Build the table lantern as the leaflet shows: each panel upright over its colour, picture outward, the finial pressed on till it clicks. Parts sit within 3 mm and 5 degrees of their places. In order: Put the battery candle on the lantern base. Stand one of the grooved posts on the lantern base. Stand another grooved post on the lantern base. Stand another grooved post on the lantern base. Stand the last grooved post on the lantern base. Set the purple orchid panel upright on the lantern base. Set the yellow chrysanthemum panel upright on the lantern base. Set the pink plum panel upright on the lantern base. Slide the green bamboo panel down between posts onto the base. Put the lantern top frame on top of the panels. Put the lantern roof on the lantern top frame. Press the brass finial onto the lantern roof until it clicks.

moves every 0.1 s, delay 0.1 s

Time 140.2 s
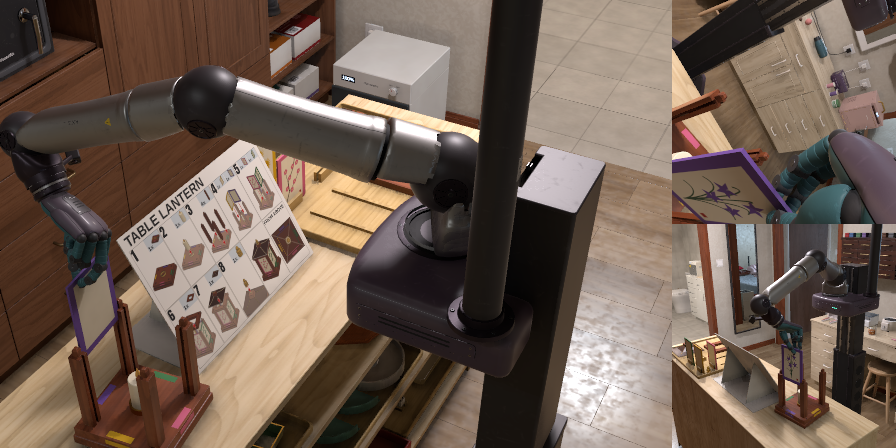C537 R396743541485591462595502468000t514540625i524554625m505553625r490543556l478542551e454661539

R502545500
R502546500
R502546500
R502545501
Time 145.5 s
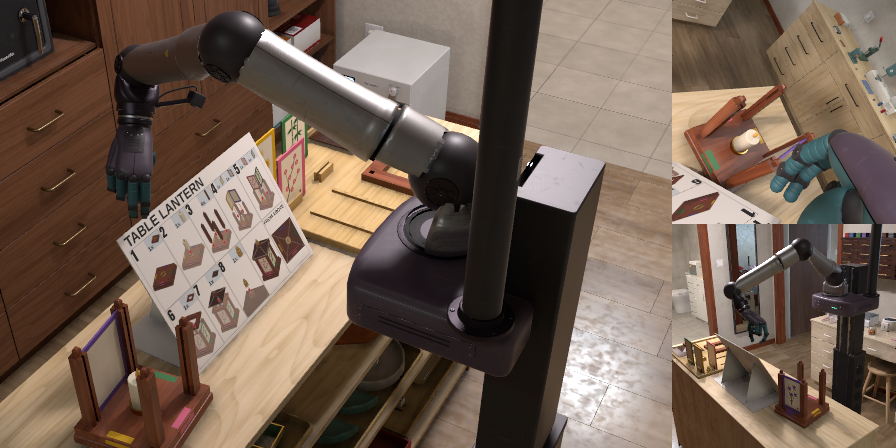C537 R411741591488599501504502400028t515525624i524568625m506568625r490540566l479539559e462649558

R511494531499523496500
R511494532499523496500
R511494533499520496500
R511493534499515497500
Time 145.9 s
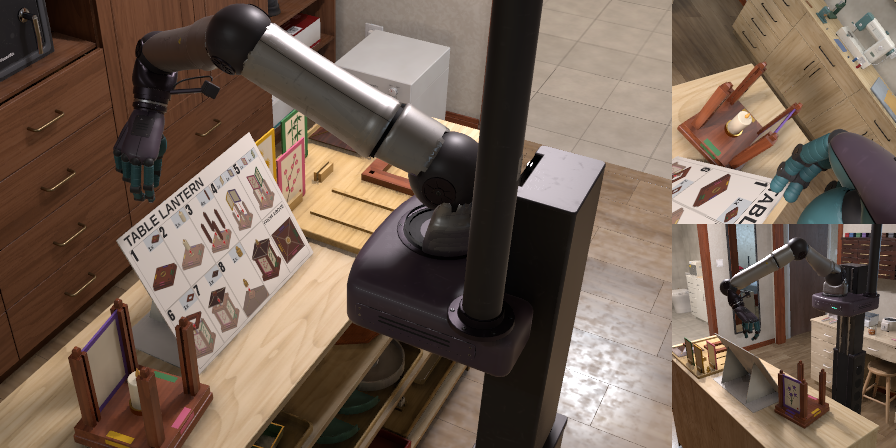C537 R415739603494600503475501403028t515525624i524568625m506568625r490540566l479539559e464649564

R510494530499510498500
R507496519
R504498508500502500500
R502499502
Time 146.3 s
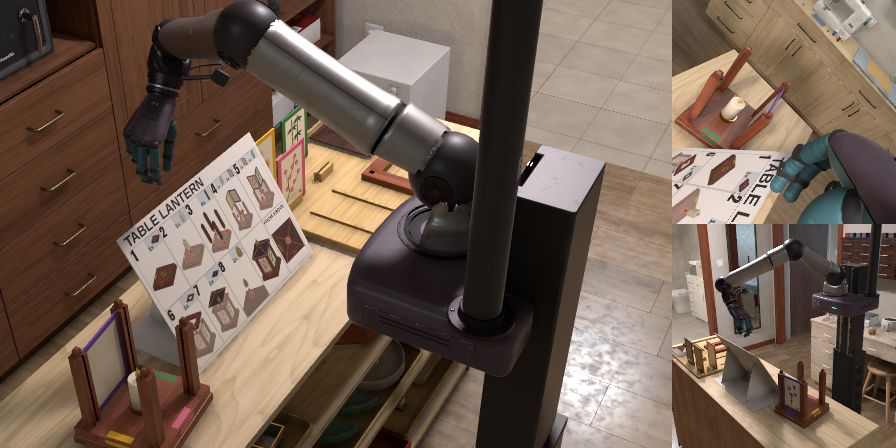C537 R417738612497600502464501407028t515525624i524568625m506568625r490540566l479539559e466650568

hold
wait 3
R501499499
hold
hold
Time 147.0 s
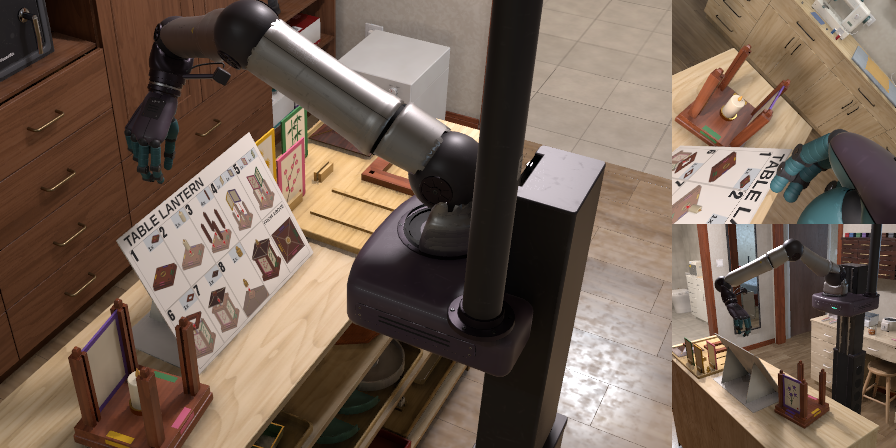C537 R417738612496600503464501407028t515525624i524568625m506568625r490540566l479539559e466650568

B500496500
B500485500
B501469500
B501454500
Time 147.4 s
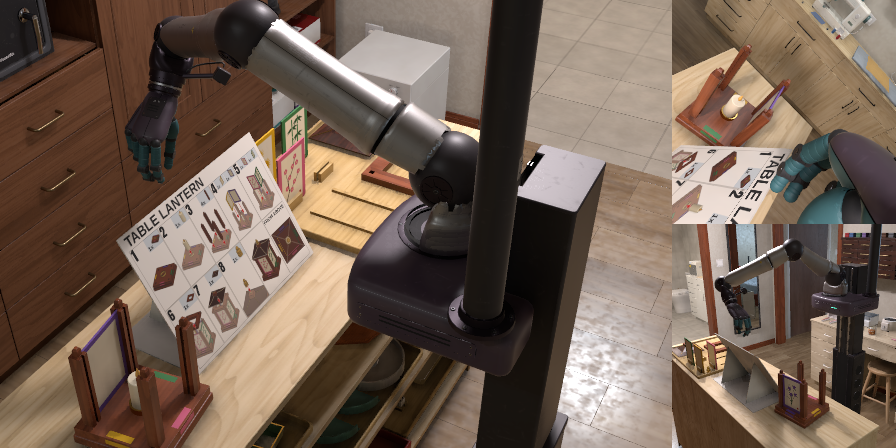C537 R418737613497600503464501407028t515525624i524568625m506568625r490540566l479539559e467650570

B501445500
R502500502 B501443500
B501447500
B500456500
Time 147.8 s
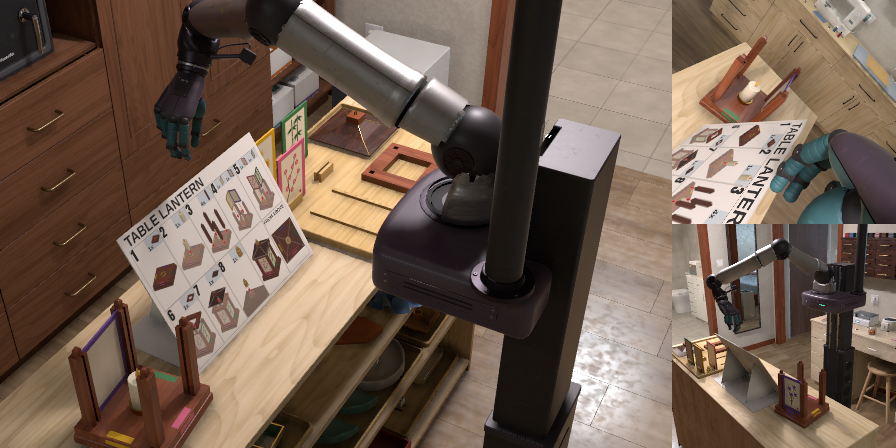C537 R430738636496600502464501407028t515525624i524568625m506568625r490540566l479539559e479650594

B500469500
B500485500
hold
hold
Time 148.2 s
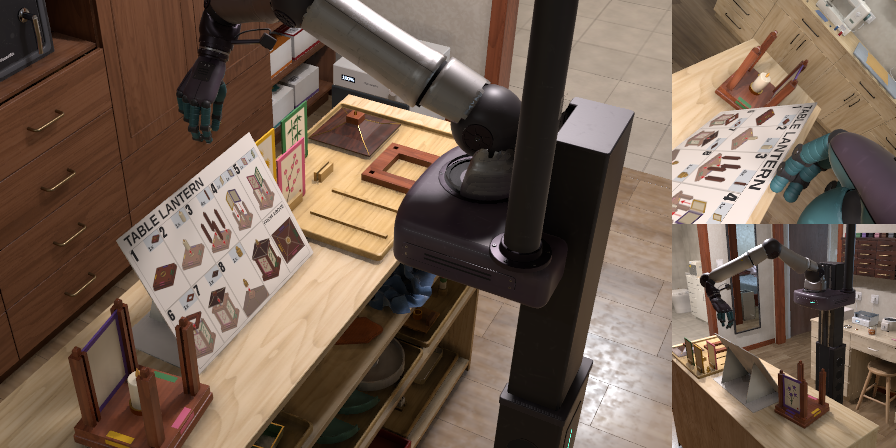C537 R435738646496600502464501407028t515525624i524568625m506568625r490540566l479539559e483650602

hold
hold
hold
hold
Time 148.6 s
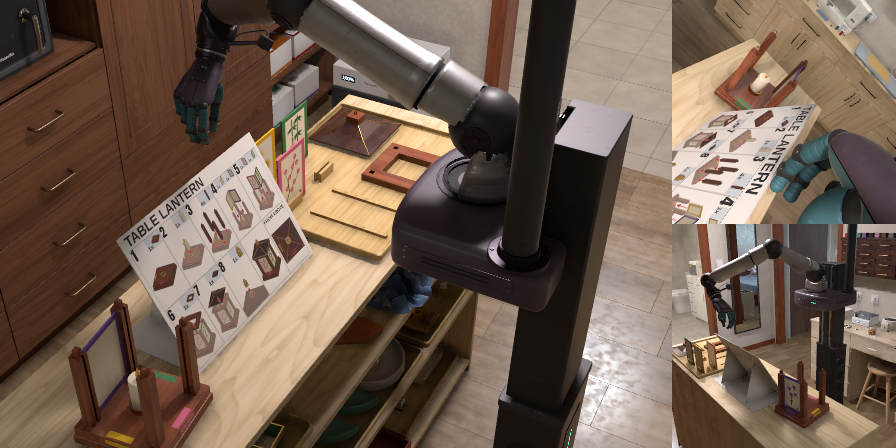C537 R435738645496600503464501407028t515525624i524568625m506568625r490540566l479539559e483650601

hold
hold
R505499511500503500500
R508499523499506499500
